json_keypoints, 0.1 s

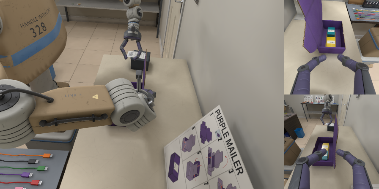R 454 -171 261, -1 89 -46, 100 1 0, 25, tips 0 -21 145, 0 21 145. L 397 195 176, -2 -71 -70, -100 -5 8, 29, tips 0 24 145, 0 -22 145. Base. Camera 460 -692 702, 1 75 -66, 100 4 6
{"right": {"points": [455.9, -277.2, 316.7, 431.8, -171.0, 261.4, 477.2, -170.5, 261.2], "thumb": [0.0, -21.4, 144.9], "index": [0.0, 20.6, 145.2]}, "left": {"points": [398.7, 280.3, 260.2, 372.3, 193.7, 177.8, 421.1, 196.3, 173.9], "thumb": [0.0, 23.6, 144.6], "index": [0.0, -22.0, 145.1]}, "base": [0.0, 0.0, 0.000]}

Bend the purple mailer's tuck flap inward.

{"right": {"points": [475.2, -257.8, 305.1, 464.9, -143.9, 267.4, 484.9, -143.9, 267.4], "thumb": [0.0, -5.4, 139.9], "index": [0.0, -0.4, 137.2]}, "left": {"points": [434.2, 298.2, 284.5, 424.2, 196.3, 220.5, 449.7, 197.8, 219.3], "thumb": [0.0, 10.6, 140.6], "index": [0.0, -4.0, 139.1]}}
